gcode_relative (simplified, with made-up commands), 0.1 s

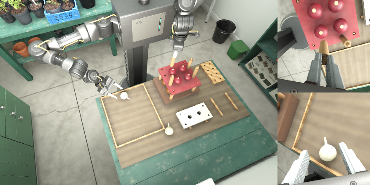R 385 -304 135, 29 58 -76, 54 -76 -37, 58. L 395 49 359, 0 0 -100, 87 -49 -1, 10. Base. Camera 910 -359 1068, -45 17 -88, 36 93 0

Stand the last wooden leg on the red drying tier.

T2 G91 G1 X-0.8 Y-6.5 Z-16.7 A0.0 B0.0 C0.0 S0.3
